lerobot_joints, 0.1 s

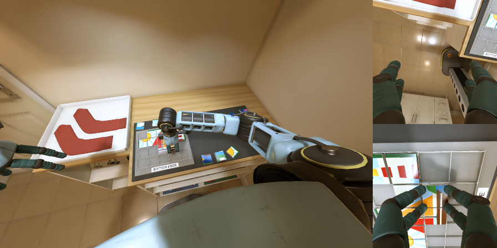R joints 46 27 -70 102 -128 95 77, 405 -64 46, 0 0 -100, -98 17 0, 29, tips 19 -22 130, 19 23 130, -19 23 130, -19 -22 130. L joints 94 85 -79 126 -81 102 -48, 362 331 282, 0 0 -100, 0 -100 0, 112, tips 19 66 131, 19 -66 131, -19 -66 131, -19 66 131. Torso joints 762. Base. Camera 121 -25 631, 54 -21 -82, -37 -93 0
{"right_j1.pos": 46.1, "right_j2.pos": 26.7, "right_j3.pos": -70.1, "right_j4.pos": 102.1, "right_j5.pos": -128.3, "right_j6.pos": 94.8, "right_j7.pos": 76.8, "right_grip.pos": 26, "right_thumb_x.pos": 18.6, "right_thumb_y.pos": -22.1, "right_thumb_z.pos": 130.0, "right_index_x.pos": 18.6, "right_index_y.pos": 22.9, "right_index_z.pos": 130.3, "right_middle_x.pos": -18.6, "right_middle_y.pos": 23.0, "right_middle_z.pos": 130.3, "right_ring_x.pos": -18.6, "right_ring_y.pos": -22.0, "right_ring_z.pos": 130.2, "left_j1.pos": 93.6, "left_j2.pos": 85.3, "left_j3.pos": -79.0, "left_j4.pos": 126.2, "left_j5.pos": -81.1, "left_j6.pos": 101.5, "left_j7.pos": -48.2, "left_grip.pos": 100, "left_thumb_x.pos": 18.6, "left_thumb_y.pos": 66.1, "left_thumb_z.pos": 131.0, "left_index_x.pos": 18.6, "left_index_y.pos": -66.1, "left_index_z.pos": 131.0, "left_middle_x.pos": -18.6, "left_middle_y.pos": -66.1, "left_middle_z.pos": 131.0, "left_ring_x.pos": -18.6, "left_ring_y.pos": 66.1, "left_ring_z.pos": 131.0, "t1.pos": 761.7, "forward.pos": 0.0, "left.pos": 0.0, "turn_left.pos": 0.0}

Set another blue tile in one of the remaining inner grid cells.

{"right_j1.pos": 46.0, "right_j2.pos": 26.6, "right_j3.pos": -70.3, "right_j4.pos": 101.7, "right_j5.pos": -128.6, "right_j6.pos": 94.4, "right_j7.pos": 76.7, "right_grip.pos": 12, "right_thumb_x.pos": 18.6, "right_thumb_y.pos": -16.0, "right_thumb_z.pos": 128.2, "right_index_x.pos": 18.6, "right_index_y.pos": 12.1, "right_index_z.pos": 127.3, "right_middle_x.pos": -18.6, "right_middle_y.pos": 12.1, "right_middle_z.pos": 127.2, "right_ring_x.pos": -18.6, "right_ring_y.pos": -11.0, "right_ring_z.pos": 127.1, "left_j1.pos": 93.5, "left_j2.pos": 85.3, "left_j3.pos": -79.0, "left_j4.pos": 126.1, "left_j5.pos": -81.1, "left_j6.pos": 101.5, "left_j7.pos": -48.2, "left_grip.pos": 100, "left_thumb_x.pos": 18.6, "left_thumb_y.pos": 66.1, "left_thumb_z.pos": 131.0, "left_index_x.pos": 18.6, "left_index_y.pos": -66.1, "left_index_z.pos": 131.0, "left_middle_x.pos": -18.6, "left_middle_y.pos": -66.1, "left_middle_z.pos": 131.0, "left_ring_x.pos": -18.6, "left_ring_y.pos": 66.1, "left_ring_z.pos": 131.0, "t1.pos": 761.7, "forward.pos": 0.0, "left.pos": 0.0, "turn_left.pos": 0.0}
